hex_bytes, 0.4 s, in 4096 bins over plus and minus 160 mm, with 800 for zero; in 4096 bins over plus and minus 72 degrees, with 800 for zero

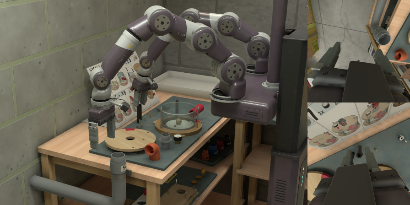R -68 779 2177, -16 98 15, 69 0 73, 35. L -177 697 1564, 0 100 0, 47 0 88, 94. Base. Camera 876, 0 34 94, 100 0 0

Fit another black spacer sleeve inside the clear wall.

7DE8018678007FD7F3A0E800800800800800800000800800800
